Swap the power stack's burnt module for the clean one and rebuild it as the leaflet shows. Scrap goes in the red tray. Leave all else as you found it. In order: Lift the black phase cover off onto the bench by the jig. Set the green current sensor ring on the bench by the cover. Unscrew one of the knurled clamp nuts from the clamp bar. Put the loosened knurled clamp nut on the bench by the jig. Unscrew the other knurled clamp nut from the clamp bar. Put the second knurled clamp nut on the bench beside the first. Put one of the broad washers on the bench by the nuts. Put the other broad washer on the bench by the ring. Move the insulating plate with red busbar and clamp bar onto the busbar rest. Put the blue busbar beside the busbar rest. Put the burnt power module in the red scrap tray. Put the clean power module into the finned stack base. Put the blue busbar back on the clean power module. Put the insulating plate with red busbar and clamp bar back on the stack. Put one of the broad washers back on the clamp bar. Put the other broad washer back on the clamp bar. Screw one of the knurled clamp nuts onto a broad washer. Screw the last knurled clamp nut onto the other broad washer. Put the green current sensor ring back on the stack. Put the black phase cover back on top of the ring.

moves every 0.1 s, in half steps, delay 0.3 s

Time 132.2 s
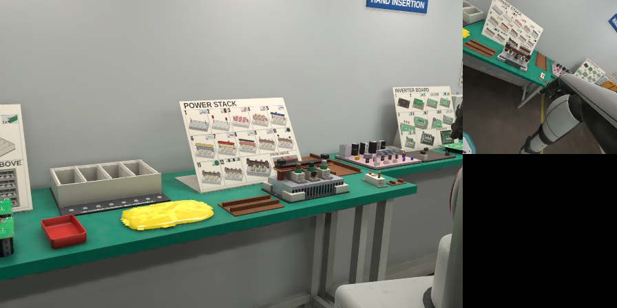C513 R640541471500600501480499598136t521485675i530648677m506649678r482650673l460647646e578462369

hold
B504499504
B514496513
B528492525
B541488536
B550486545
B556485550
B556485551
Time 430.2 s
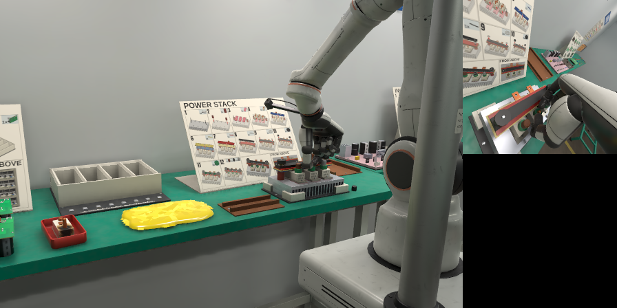C513 R564581553502600503557496582005t525547655i526583657m509564589r486561579l469559572e583461443

R500496500t500501500i500501500m499498512r500498506l500498505
R500484500m499500509r500496506l501498508
R503472499m500500503r500497505
R503462499t500501500m500500503l501499505
R506460500500498500500m500500503r500500503
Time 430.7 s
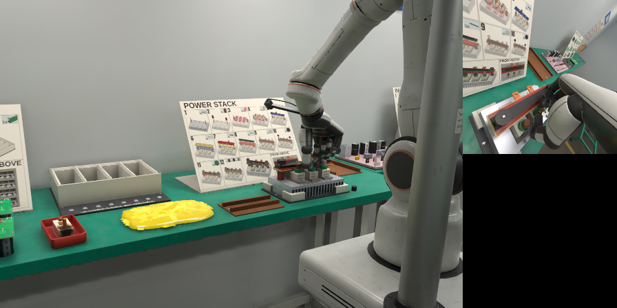C513 R564581553502600503557496582009t524545655i525588657m509561599r486558586l469557577e583461442

R524464505500488500500r500501502l500500502
R546470510500476500500r500501502
R562484512499468502500r500501502
R568494513499464502500
R568498513502464501500
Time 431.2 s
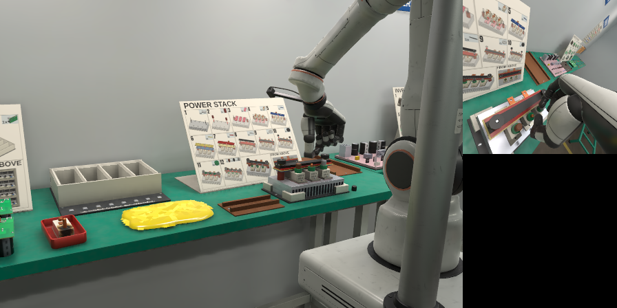C513 R566572553502600503553496585007t525546655i525587657m509561605r486556592l470555584e585460437

R556498510502472501500
R544500509502478501500
R537500509502480501500
R536500506503482499500
R536500506501484498500
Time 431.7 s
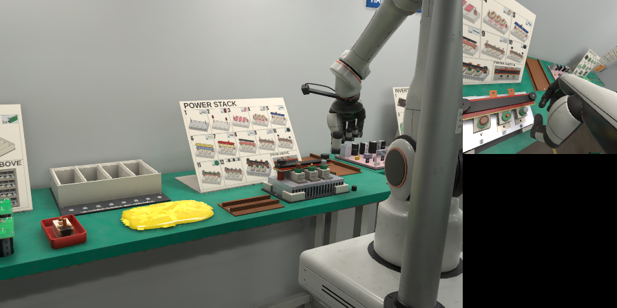C513 R582570557500600503525497597007t525546655i525587657m509562605r486557594l469555585e588460430

R536506506500482500500
R534518507500482500500
R532528506502484501500
R532532506502484501500
R529542503500486500500
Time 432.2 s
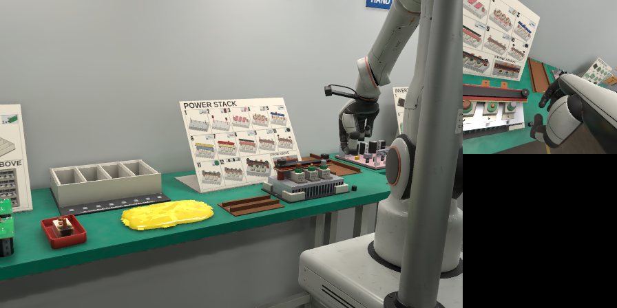C513 R592571559500600503507497600007t525546655i525587657m509562605r486557594l469555585e588460433

R521558502500490500500
R513570501502492501500
R507564499
R503546499
R501524498501500498500
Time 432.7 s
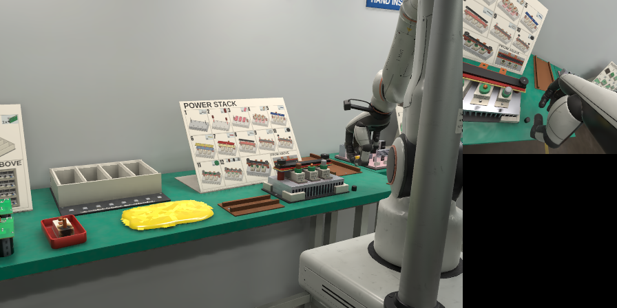C513 R600582561499600503493497600007t525546655i525587657m509562605r486557594l469555585e591461443

R499510497
hold
hold
hold
hold
